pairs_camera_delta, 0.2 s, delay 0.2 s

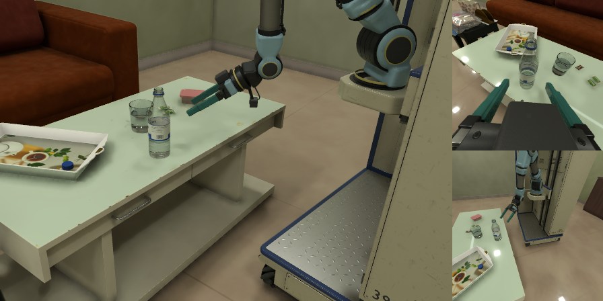R -93 -128 1214, -85 44 29, 7 -46 89, 80. Camera 630, 6 -88 -47

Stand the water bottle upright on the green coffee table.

done
